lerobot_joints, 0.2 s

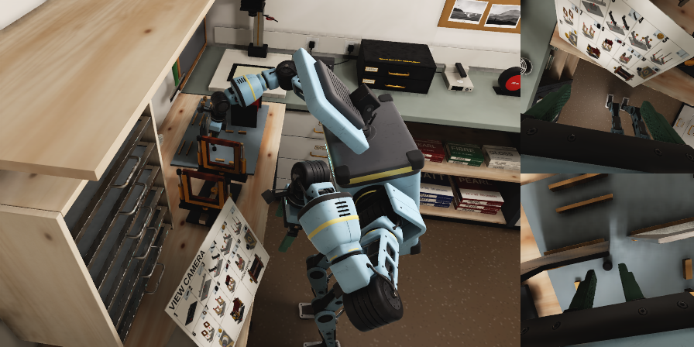R joints 120 60 -121 82 95 -63 31, 546 -466 73, 17 -3 -99, -18 -98 0, 36. L joints 143 68 -83 132 115 -104 67, 317 289 352, 26 0 -97, 0 -100 0, 110. Torso joints 478. Base. Camera 429 955 1175, -5 -73 -68, -100 4 3
{"right_j1.pos": 120.0, "right_j2.pos": 59.5, "right_j3.pos": -121.3, "right_j4.pos": 81.8, "right_j5.pos": 94.7, "right_j6.pos": -63.4, "right_j7.pos": 30.9, "right_grip.pos": 33, "left_j1.pos": 143.2, "left_j2.pos": 68.5, "left_j3.pos": -82.8, "left_j4.pos": 132.2, "left_j5.pos": 115.0, "left_j6.pos": -104.3, "left_j7.pos": 67.4, "left_grip.pos": 100, "t1.pos": 478.5, "forward.pos": 0.0, "left.pos": 0.0, "turn_left.pos": 0.0}

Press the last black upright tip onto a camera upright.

{"right_j1.pos": 119.4, "right_j2.pos": 59.5, "right_j3.pos": -121.2, "right_j4.pos": 81.7, "right_j5.pos": 94.5, "right_j6.pos": -62.7, "right_j7.pos": 30.9, "right_grip.pos": 33, "left_j1.pos": 143.2, "left_j2.pos": 68.5, "left_j3.pos": -82.8, "left_j4.pos": 132.1, "left_j5.pos": 115.0, "left_j6.pos": -104.3, "left_j7.pos": 67.3, "left_grip.pos": 100, "t1.pos": 478.7, "forward.pos": 0.0, "left.pos": -0.2, "turn_left.pos": 0.0}
